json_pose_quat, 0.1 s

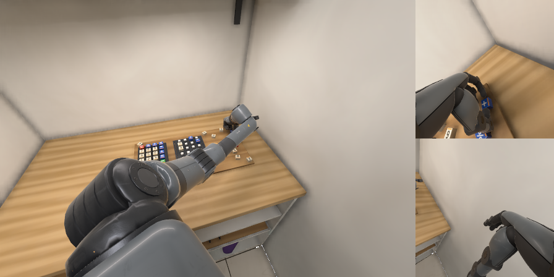R 450 -54 408, 0 0 -100, 100 -1 0, 96, tips 17 -13 122, 29 106 123, 6 107 125, -18 107 121. L 671 522 17, -1 0 -100, -42 -91 0, 13, tips 18 -26 108, 26 -67 109, 6 -44 75, -13 -40 67. Base. Head 50 42. Camera 105 64 607, 48 57 -67, 76 -65 0
{"right": {"position": [0.450, -0.054, 0.408], "rotation": [0.002, -0.711, -0.703, -0.002], "gripper": 0.096, "thumb": [0.017, -0.013, 0.122], "index": [0.029, 0.106, 0.123], "middle": [0.006, 0.107, 0.125], "ring": [-0.018, 0.107, 0.121]}, "left": {"position": [0.671, 0.522, 0.017], "rotation": [0.001, -0.977, 0.214, 0.006], "gripper": 0.013, "thumb": [0.018, -0.026, 0.108], "index": [0.026, -0.067, 0.109], "middle": [0.006, -0.044, 0.075], "ring": [-0.013, -0.040, 0.067]}, "base": [0.000, 0.000, 0.000], "head": [0.868, 0.730]}

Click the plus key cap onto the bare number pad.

{"left": {"position": [0.670, 0.522, 0.014], "rotation": [0.001, -0.977, 0.214, 0.005], "gripper": 0.003, "thumb": [0.018, -0.032, 0.108], "index": [0.026, -0.061, 0.109], "middle": [0.006, -0.043, 0.075], "ring": [-0.013, -0.040, 0.066]}}
